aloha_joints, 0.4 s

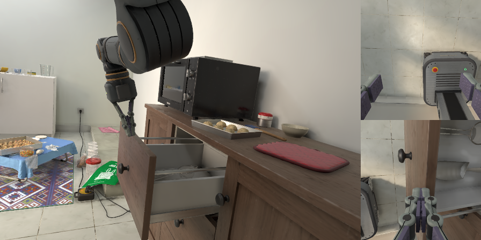R joints 0 26 95 10 -95 3, 420 -417 780, -2 -29 -96, -5 -96 29, 0. L joints 1 0 106 0 -107 0, 423 217 812, 0 0 -100, 0 -100 0, 106. Torso joints 749. Camera -231 -229 944, 87 -47 -17, -45 -88 12
[0.015, -0.001, 1.854, -0.003, -1.868, 0.000, 1.00, -0.005, 0.462, 1.650, 0.172, -1.660, 0.061, 0.00, 0.749]

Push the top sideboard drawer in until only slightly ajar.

[0.014, 0.000, 1.855, -0.001, -1.868, 0.000, 1.00, 0.099, 0.273, 1.397, -0.073, -1.504, 0.033, 0.00, 0.750]
